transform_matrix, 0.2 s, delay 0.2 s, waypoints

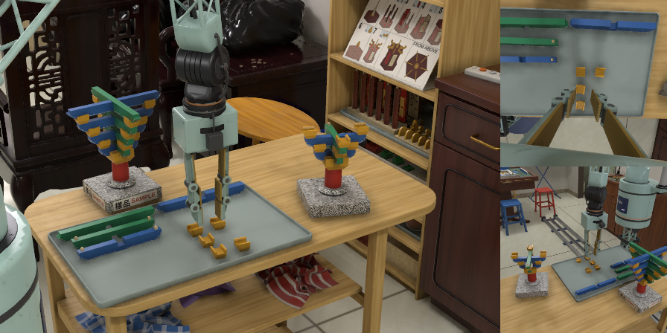R 616 348 94, 1 0 -100, 99 -11 1, 40. Base. Camera -79 -1015 923, 46 78 -43, 86 -51 -1
matrix: 0.108 0.994 0.011 0.616 0.994 -0.108 0.002 0.348 0.003 0.011 -1.000 0.094; gripper: 0.040
base: 0.000 0.000 0.000

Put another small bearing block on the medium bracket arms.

matrix: 0.105 0.995 -0.001 0.606 0.995 -0.105 0.000 0.347 0.000 -0.001 -1.000 0.072
